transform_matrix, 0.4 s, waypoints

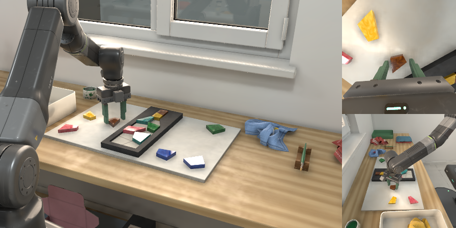R 677 182 33, 1 0 -100, 89 -46 1, 55. Base. Camera -330 -565 605, 81 42 -41, 47 -88 3
matrix: 0.462 0.887 0.006 0.677 0.887 -0.462 -0.002 0.182 0.001 0.006 -1.000 0.033; gripper: 0.055
base: 0.000 0.000 0.000

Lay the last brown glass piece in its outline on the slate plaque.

matrix: 0.462 0.887 0.006 0.676 0.887 -0.462 0.005 0.182 0.007 0.003 -1.000 0.033; gripper: 0.003
